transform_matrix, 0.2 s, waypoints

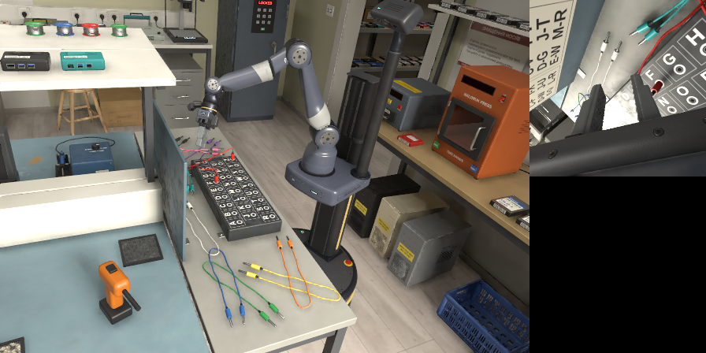R 544 -220 192, 49 30 -82, -70 -42 -58, 32. Base. Camera 1418 873 924, -65 -56 -52, -70 70 12
matrix: 0.510 -0.704 0.495 0.544 -0.860 -0.416 0.296 -0.220 -0.002 -0.576 -0.817 0.192; gripper: 0.032
base: 0.000 0.000 0.000

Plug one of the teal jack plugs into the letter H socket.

matrix: 0.399 -0.781 0.481 0.550 -0.911 -0.276 0.308 -0.225 -0.107 -0.561 -0.821 0.192
